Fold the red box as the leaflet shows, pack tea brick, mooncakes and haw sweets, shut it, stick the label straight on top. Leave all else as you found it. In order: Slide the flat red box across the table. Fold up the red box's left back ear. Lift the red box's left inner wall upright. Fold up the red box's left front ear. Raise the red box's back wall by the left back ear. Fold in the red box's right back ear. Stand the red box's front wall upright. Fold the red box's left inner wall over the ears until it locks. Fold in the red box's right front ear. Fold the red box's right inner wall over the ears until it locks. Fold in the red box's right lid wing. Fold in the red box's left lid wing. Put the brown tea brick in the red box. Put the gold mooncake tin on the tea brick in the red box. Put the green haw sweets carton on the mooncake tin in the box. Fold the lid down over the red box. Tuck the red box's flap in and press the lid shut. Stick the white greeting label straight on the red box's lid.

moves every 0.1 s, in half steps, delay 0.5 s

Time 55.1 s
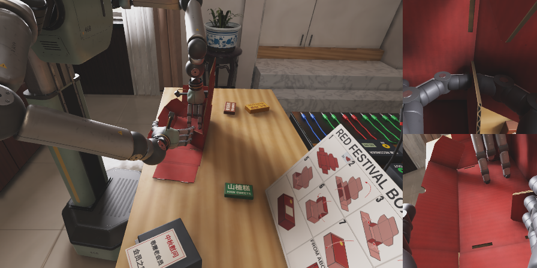C536 R477628434514531594597514480124t500427645i523571647m500569647r477571647e412553334 L499642484506600507514492599000t500511628i523418643m500495630r477420645e488531540

R427462466515496481500
R428486467522494470500
R435512472524494460500e472512495
R453528483513492454500
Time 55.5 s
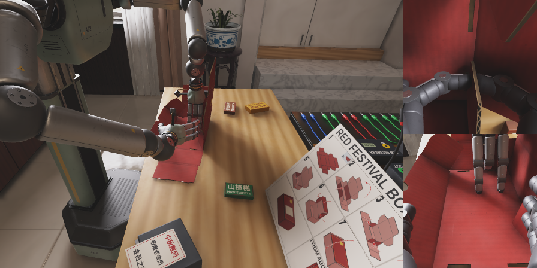C536 R480628438513531594599495487123t500427645i523571647m500569647r477570647e418556338 L499642484506600507514492599000t500511628i523418643m500495630r477420645e488531540

R468534494500492452500
R481538506487492450500
R495534515481494455500
R520516517487496474500
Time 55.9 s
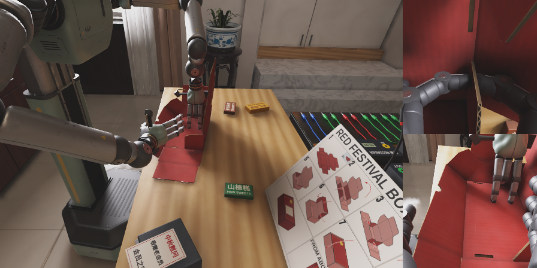C536 R465622431515517597597478489125t500428645i523571647m500571647r477571647e406551332 L499642484506600507514492599000t500511628i523418643m500495630r477420645e488531540

R543502513495498494500
R549492504507500507500
R550488499518502514500
R543486497522502518500
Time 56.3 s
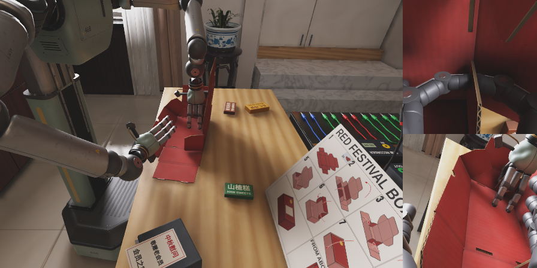C536 R459629430514514598583444496126t500428645i523571647m500571647r477571647e405554333 L499642484506600507514492599000t500511628i523418643m500495630r477420645e488531540

R539484495520502520500i500498500m500498500r500499500
R534482496513502518500t500502500i500499500m500499500
R530482500506500516500t500508502i500497501m500497501r500497501
R525486504503500513500t500510503i500497501m500497501r500497501
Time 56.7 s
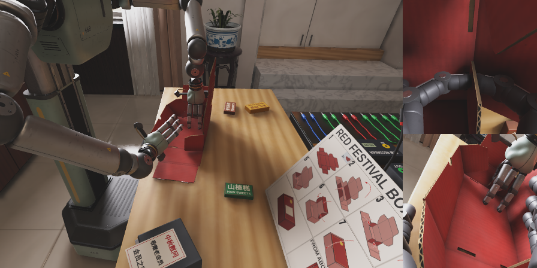C536 R467630432514514598581441497126t500427645i523571647m500571647r477571647e410556335 L499642484506600507514492599000t500511628i523418643m500495630r477420645e488531540

R521490506502502511500t500511503i500496501m500496501r500496501
R516494510502502511500t500510503i500496501m500496501r500496501
R515496511501500510500t500510503m500496501
R509498508500500506500t500510503i500497501m500496501r500497501
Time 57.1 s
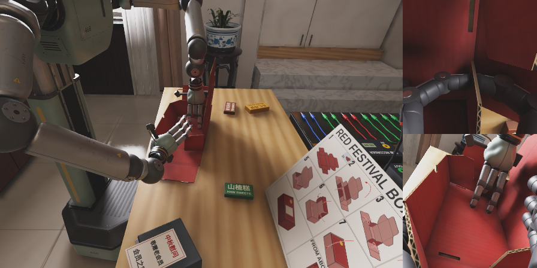C536 R475626431514504599588454489126t500426644i523569647m500569647r477570647e412562338 L499642484506600507514492599000t500511628i523418643m500495630r477420645e488531540

Rt500510502i500497501m500496501r500497501
R503498503t500510501i500496500r500496500
Rt500510501i500496500m500497500r500496500
Rt500511501i500496500m500496500r500496500
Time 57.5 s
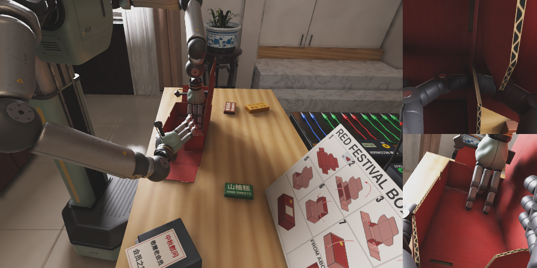C536 R479625432514503599592462488115t500433646i523565648m500565648r477566648e414562339 L499642484506600507514492599000t500511628i523418643m500495630r477420645e488531540

Rt500512501i500496500m500495500r500496500
R503504500501502504500t500509501i500498500m500498500r500498500
R503518500502502511500t500511501i500497500m500497500r500497500
R504526502502502514500t500506500i500500499m500500499r500500499
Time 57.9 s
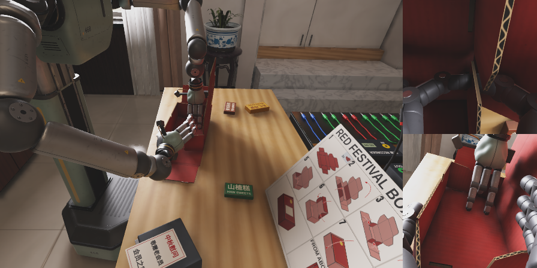C536 R480625433514503599593464488106t500438647i523561649m500562649r477562649e415563339 L499642484506600507514492599000t500511628i523418643m500495630r477420645e488531540

R504524502t500507499i500498499m500498499r500498499
Rt500507500
R506516498t500503500i500501500m500501500r500499500
R507514496t500501500i500503500m500503500r500501500 L491528502
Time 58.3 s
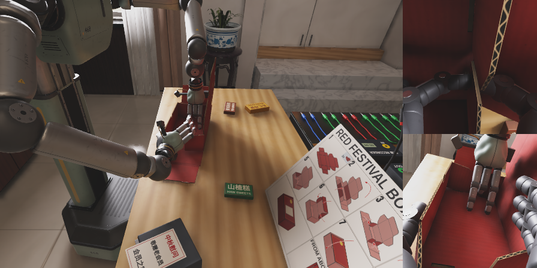C536 R480625433514503599594467488098t500442647i523558649m500557649r477558649e415563339 L499642484506600507514492599000t500511628i523418643m500495630r477420645e488531540

R506514498501500507500t500499500i500504500m500504500r500502500
Rt500498500i500503499m500503499r500503500
Rt500498500m500503499
Ri500502499r500503499
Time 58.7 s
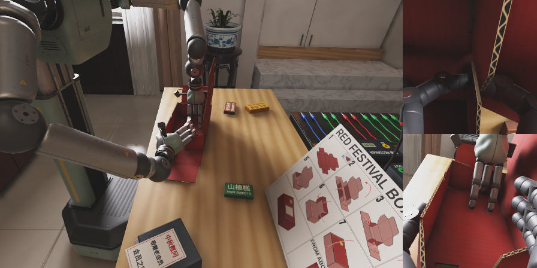C536 R480627434514503599594469487094t500443646i523556648m500555648r477558647e415565341 L499642484506600507513492599000t500511628i523417643m500495630r477420644e488531540

R503512497t500499499
Rt500499500i500502500m500501500 Lt500491495i500504502m500514491
Rt500499500 L490524504516502497500t500496498i500502501m500506497
R499512499 L490520506514502498500t500501500i500501500m500501500
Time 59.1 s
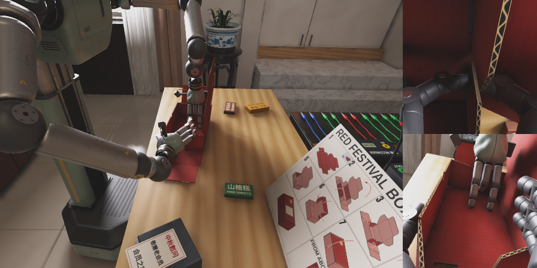C536 R480627433515504599594469487101t500440646i523559647m500559648r477560648e415564340 L499642484506600507514492599000t500511628i523418643m500495630r477420644e488531540

Rt500503500i500499500m500499500r500499500 L490514506511502498500i500500501m500499500
Rt500507501i500497500m500497500r500497501 L490508506510502499500t500501500i500501501r500501500
Rt500509501i500495500m500496500r500496501 L490504506506504500500t500501500m500499500
L493498507503504500500i500501500
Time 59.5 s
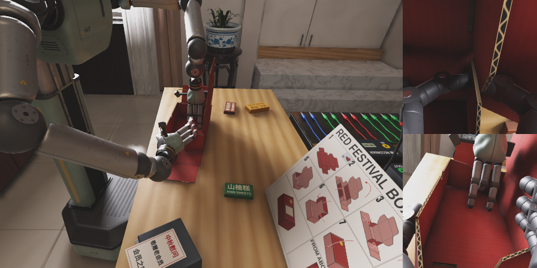C536 R480627433515504599594469487105t500437645i523561647m500561647r477562647e415564340 L499642484506600507514492599000t500511628i523418643m500495630r477420644e488531540

Rr500496501 L495494507503502500500t500504499m500496499r500501501
Rt500505500r500497500 L497488505501502501500t500501500i500495497r500493497
Rt500502500i500501500r500498500 L496486504499502501500t500504500m500493499r500493496
Rt500501500m500501500 L496486504496500501500t500501500i500490494m500496500r500488492
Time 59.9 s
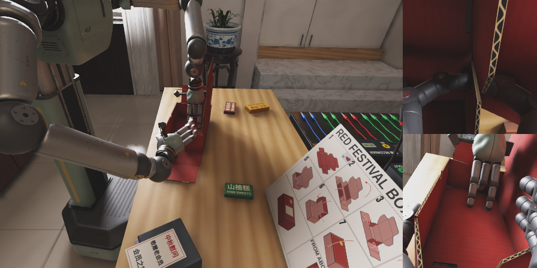C536 R480627433515504599594470487104t500438645i523560647m500559647r477562647e415564340 L499642485506600507513492599001t500513629i523416642m500494630r477419644e488531541

Rr500499500 L496484504496500501500t500505501i500490493m500495501r500489492
Rt500500501i500501500m500502500 L496480504497500503500t500503501i500490493m500498501r500487491
Rt500499500i500502500 L491452502497500505500t500506501i500492494m500495501e496470520
Rr500499501 L487418501495500507500t500502500i500494496m500499500r500493495e494452527
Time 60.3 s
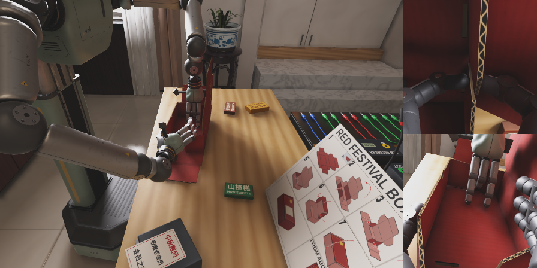C536 R480627433514504599594470487099t500441645i523557647m500557647r477561647e415564340 L498640486505600506515493599007t500515628i523414641m500490630r477416643e488530543

L488402508491500505500t500504500i500496497m500496500e486442542
L494400521487500506500t500501500m500499500r500498498e478444565
L500414540478500506500t500504500i500499499m500496500e460460600
Rr500498500 L508428557470500505500t500507500m500493500
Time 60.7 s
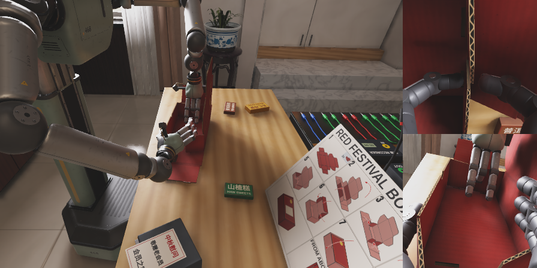C536 R480627433514504599594470487102t500439645i523558647m500559647r477561646e415564340 L496636486504600503515496599015t500518629i523403634m500486630r477403634e487528546

L510456574461500508500t500510501m500490500r500497497e416500644
L515476586451500508500t500505500m500495500e391524655
L512500583444500509500t500501500m500499500e384548637
L508518570440498511500t500499500e394556604
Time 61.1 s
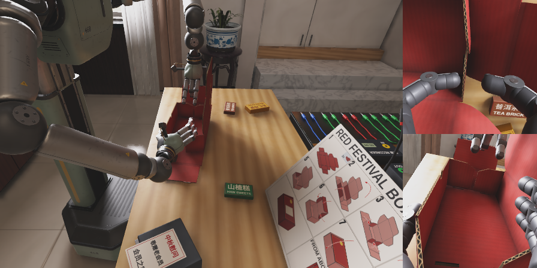C536 R480627433515504599595470487103t500438645i523560647m500559647r477562646e415564340 L495614489500600495515505599021t500521629i523399631m500482631r477399631e484517556

L509530559440498511500t500502500m500498500e418552567
L508534554440500508500t500506501m500494500e439544543
L505526541456500504500t500506500m500493500
L500512518480500502500t500504500
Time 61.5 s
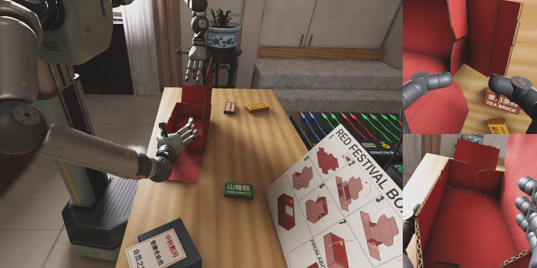C536 R480627433514504599595470487104t500438645i523560647m500559647r477562646e415564340 L497606504495593463514537592036t500528629i523399631m500475631r477400631e467516587

Lm500498500
hold
hold
hold
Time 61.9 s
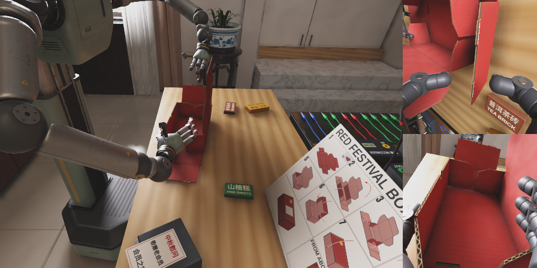C536 R480627433514504599595470487104t500438645i523560647m500559647r477562646e415564340 L499611516489568427510573567040t500531629i523399631m500472631r477400631e448527603

hold
L499498499
hold
L499498499
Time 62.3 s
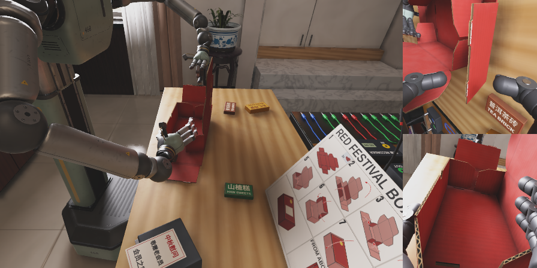C536 R480627433515504599595470487104t500438645i523560647m500559647r477562646e415564340 L499612517489564424510576564046t500533629i523399631m500469631r477400631e446528605

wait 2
L498530504484498503500m500499500
L499564508470498505500t500501501m500499501
L501578513464498505500i500498498
L502576511466496504500
L497564500471496504500
L494550484476498503500t500501501m500499501
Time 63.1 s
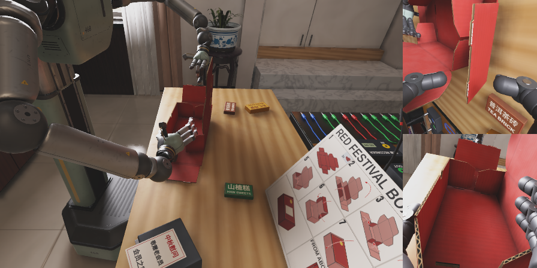C536 R480627434515504599595470487104t500438645i523560647m500559647r477562646e415564340 L499612517489565425510576564047t500533629i523399631m500469631r477400631e446528605

L493526458482498500500i500497497
L492504440486498502500t500501501m500499501
L491494433484498503500t500501501m500499501
L491492433483500502500t500501502
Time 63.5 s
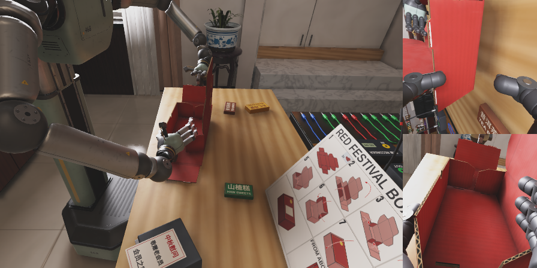C536 R480627434515504599595470487104t500437645i523560647m500559647r477562646e415564340 L499626519488544411506590544048t500534630i523399631m500468632r477400631e449539601

L491488439489500499500m500499501
L493482444499498499500m500498502
L494476454514498498500t500501501e513472502
L495472461530500498500m500498503
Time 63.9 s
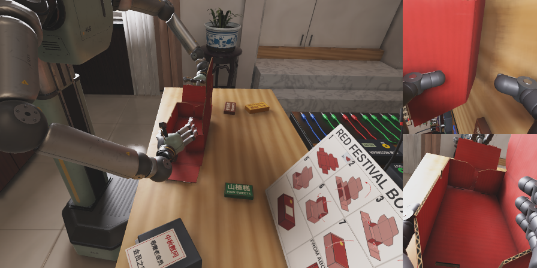C536 R480627434515504599595470487104t500437645i523560647m500559647r477562646e415564340 L498633512488530405504595530050t500535630i523399631m500467632r477400631e451550597

L495474464536502495500t500501501m500498503
L494478463536502495500t500501501m500498503
L492484461536500495500m500498503
L493486458536500495500t500502502m500498503
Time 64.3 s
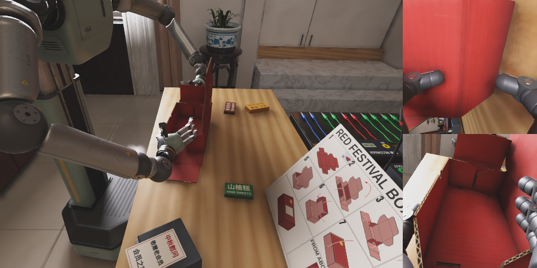C536 R480627433514504599595470487104t500437645i523560647m500559647r477562646e415564340 L496630498488523403503597523052t500536632i523399631m500465633r477400631e452554594

L494490460535500491500m500498503
L494494463535500488500t500501501
L495506473535498488500
L495514483535498488500t500498499i500498498m500501499r500498498e541482461
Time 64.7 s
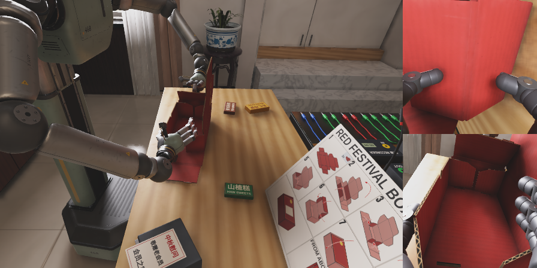C536 R480627433514504599595470487104t500437645i523560647m500559647r477562646e415564340 L495625490489545411506589545055t500537634i523399631m500464636r477399631e456544595

L496520490533498486500t500499500i500497497m500502498r500497497e541480459
L498524491532498485500t500499500i500498498r500498498
L499528493531496483500m500502500
L500532494530496479500t500495500i500499499m500507500r500499499
